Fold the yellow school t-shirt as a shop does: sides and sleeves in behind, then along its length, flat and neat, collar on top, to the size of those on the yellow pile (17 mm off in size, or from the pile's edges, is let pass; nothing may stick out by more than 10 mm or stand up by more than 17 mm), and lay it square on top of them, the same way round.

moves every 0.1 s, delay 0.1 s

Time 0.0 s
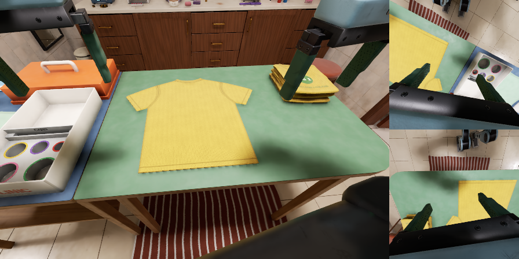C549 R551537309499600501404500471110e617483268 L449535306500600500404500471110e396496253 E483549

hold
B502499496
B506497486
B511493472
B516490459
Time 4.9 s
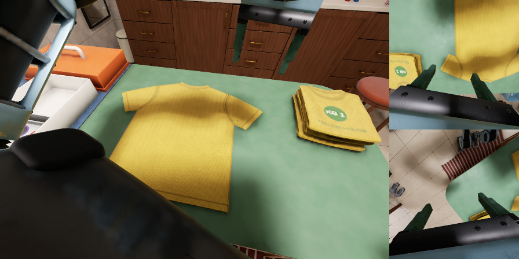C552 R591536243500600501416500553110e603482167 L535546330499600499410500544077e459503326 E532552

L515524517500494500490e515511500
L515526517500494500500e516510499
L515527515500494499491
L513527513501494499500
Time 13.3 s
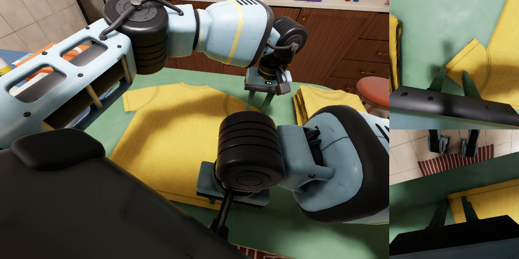C552 R515592275500600500402500521036e589543255 L550592346500600500402500522039e476528327 E532552

R496507501 L498507500
R496508501 L498508500
R499507500 L499508501
R500506500 L500506501
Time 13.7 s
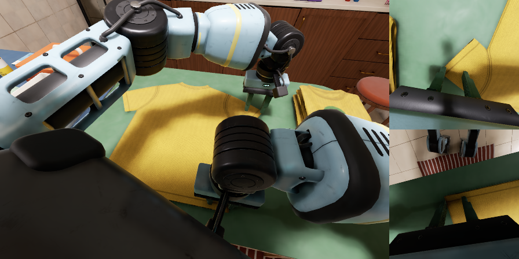C552 R513595275500600500402500521036e588545256 L549595346500600500402500521039e475529327 E532552

R500505500e500499500 L500505500
R500504500 L500503500
R501504500500500500500 L500503500
hold
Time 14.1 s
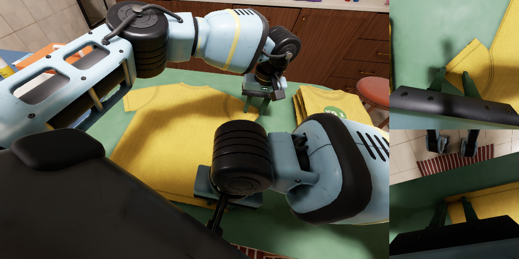C552 R513596275500600500402500521036e588544256 L549597347500600500402500521039e475530327 E532552

hold
R500504500
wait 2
L500502500
R500503500500500499494 L500503500500500500494
R499503500 L499503501
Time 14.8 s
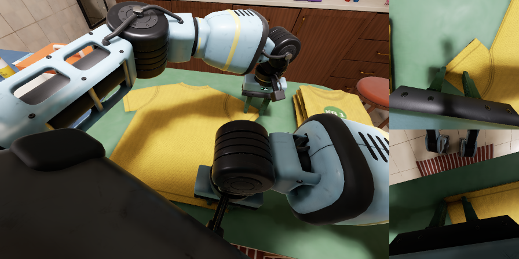C552 R513596275499600500402499521033e588545256 L549597346500600500402500521039e475530327 E532552

R499503500500500499495 L497503501500500500490
R498503501 L496503501
R498503501499500500494 L496503501500499500493
R497503501 L496503501
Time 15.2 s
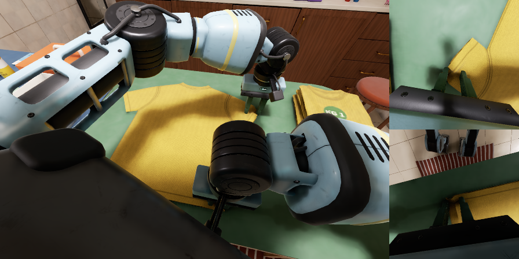C552 R512596276500600500402500521020e587545256 L548597347501600500402501521022e474530328 E532552

R498503501500500499495 L496503501500500501495
R497503501 L496503502
R497503501500500500496 L496503502500500500494
R497503501 L496503501
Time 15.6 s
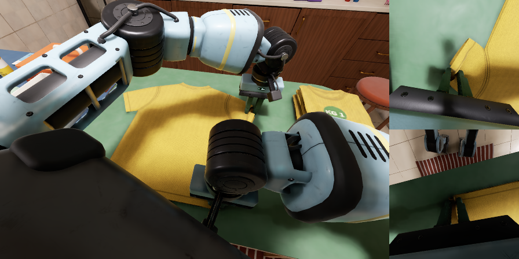C552 R511596276500600500402500521010e586545257 L547597347500600500402500521011e472530329 E532552

R497503501500500500497 L496503501500500501497
R497503500 L496503501
R497503500 L496503501
hold
